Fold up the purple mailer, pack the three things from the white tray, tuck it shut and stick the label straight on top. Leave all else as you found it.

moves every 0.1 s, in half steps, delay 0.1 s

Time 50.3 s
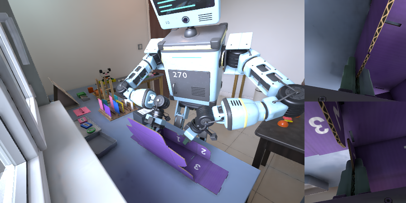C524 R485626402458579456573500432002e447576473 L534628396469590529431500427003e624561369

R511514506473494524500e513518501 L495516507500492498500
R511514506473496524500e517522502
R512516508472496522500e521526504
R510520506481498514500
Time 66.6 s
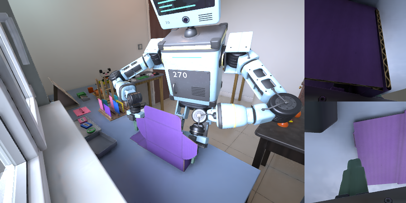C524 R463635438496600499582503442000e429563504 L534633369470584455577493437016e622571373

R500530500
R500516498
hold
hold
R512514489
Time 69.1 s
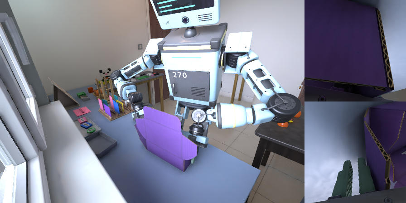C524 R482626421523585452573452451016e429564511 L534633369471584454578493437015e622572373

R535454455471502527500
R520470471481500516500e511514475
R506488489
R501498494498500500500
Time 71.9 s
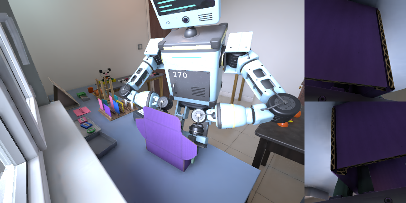C524 R492631408463583458575501434009e451583477 L534633369471584454578493438015e622572373

R495518497500502500497
R495532497502502502503
R494546499505504505500e511510495
R494536499506506507503e514508489
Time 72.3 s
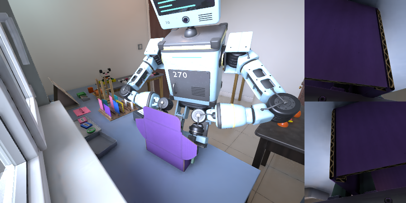C524 R491634408462583460575502434012e452584477 L534633369471584454578493438015e622572373

R494538499506508507500
R495540497504508507504
R495540495502506510500
R499504494500500500500 L499504494500500500500
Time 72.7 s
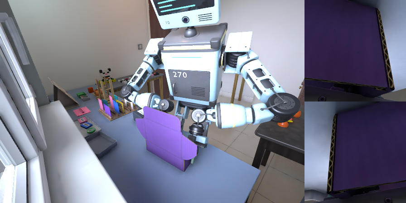C524 R491635408460584464573506432019e453584475 L534633369471584454578493438015e622572373

hold
hold
R496504499
hold
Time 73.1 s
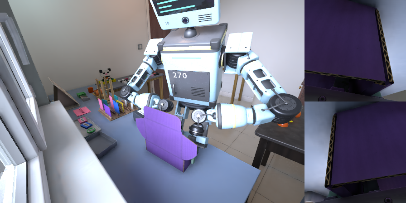C524 R491635408462586465574505433019e453584475 L534633368472585456577493437015e622572373

hold
R498500498492498500505 L500516498
R498490498489494494500 L502526498
R503464503503496487500 L502528500
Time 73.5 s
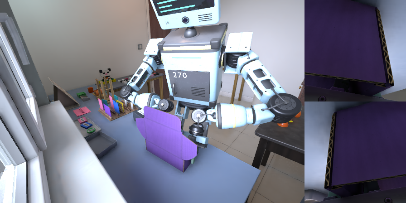C524 R491634407461584463574504433024e452584476 L534633368471584455578493437015e622572373

R508438508518498480500e483472487
R515422511527498476500e485466477
R515428511529498475476e491470475
R512456508529500475500
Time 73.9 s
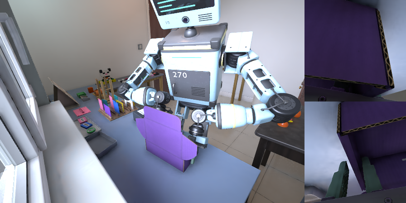C524 R493623409473592470575500434024e448579475 L534633368472585456578493437015e622572373

R505492503529500475500
R502514500529500475500
R502524498526500478500
R499532496517500486500
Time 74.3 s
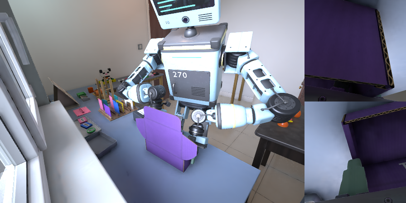C524 R494618411491599491576501434000e449577472 L534633368472585456578493437015e621572373

R497538497
R498540498
L500524498
hold
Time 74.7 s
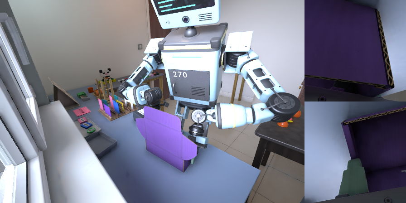C524 R495620411498600498576500435000e450577471 L534633368472585456578493437015e621571373

hold
R492518502490488500500
R489496505480474500500
R481478508476468501500
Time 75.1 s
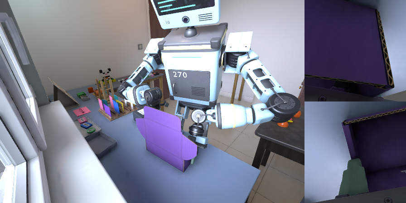C524 R494620411499600496578498437000e449577472 L534633368472586456578493437015e621572373

R474462512473468500540
R468460513475468499540e451468558
R464466514477466499540
R458474515477466499536
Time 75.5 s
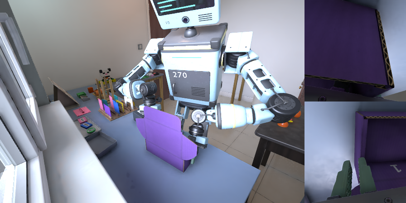C524 R489613413502598478590489458020e440573483 L534633368472585456578493437015e621572373

R454484516477468499500
R452488517477470497500
R452488513477470497500
R450488507475468499500
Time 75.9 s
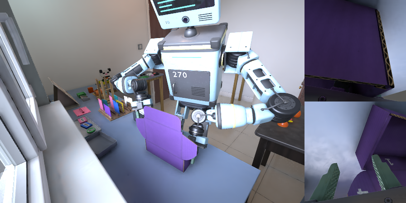C524 R480608417511592463597483484056e431567500 L534633368472585456578493437015e621571373

R449490499475468499500
R452492486477468499500
R453494473477468499500
R459496464477468499500
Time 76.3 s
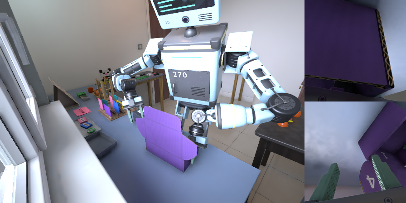C524 R470606417522585452598481511056e428561514 L534633368472585456578493437015e621571373

R462496459477468499500
R468496456475468499500
R473498453475468499500
R483498450477468499500
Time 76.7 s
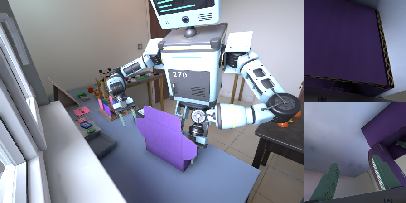C524 R462605409535575445592484536056e427560515 L534633368472585456578493437015e621571373

R497496447477468499500
R514498452477468499500
R528498459475468499500e511524459
R537496465475468499500
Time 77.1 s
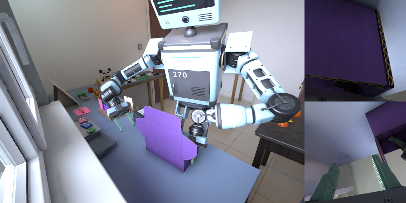C524 R461604399550565443580491559056e430565507 L534633368472585456578493437015e621571373

R539500473478470501500
R538510506488482501500
R541524536496492499500
R550524534
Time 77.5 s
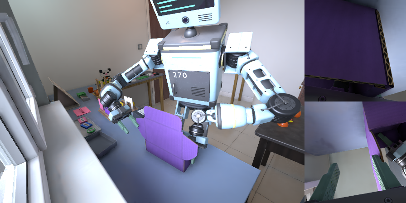C524 R469604396562556445566500575056e432570502 L534633368472585456578493437015e621572373

R556510514
R560496493
R559490479500500500486
R553490470
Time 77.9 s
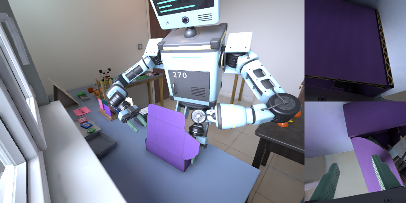C524 R480606400562556446565500576056e433572505 L534633368472585456577493437015e622572373

R548498465502500500474e510504459
R537504463
R527504463500502500480
R514506472
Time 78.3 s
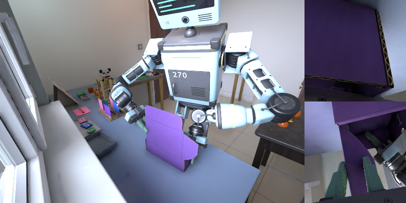C524 R490605393562556446565500576027e435573497 L534633368472585456577493437015e622572373

R507508484
R504508491
hold
hold
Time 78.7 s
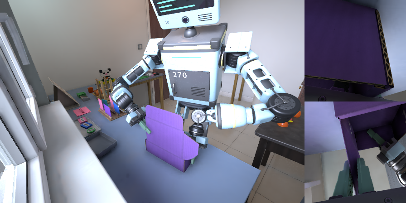C524 R491605390562556445566501575009e436574494 L534633368472585456578493437015e622572373

hold
R485504518502500500540
R464502541502500500540 L500524498497500503504
R439498560502500500540
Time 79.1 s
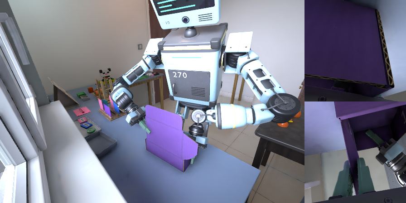C524 R490605392562556445566501575017e436574495 L534633368472586456577493437015e621572373

R439494567502500502540 L501520496495500503504
R472504561510500510540 L497508497496502511500
R509514549519500520537 L496490499501504516500
R527520541522498526500 L500462502511504504500
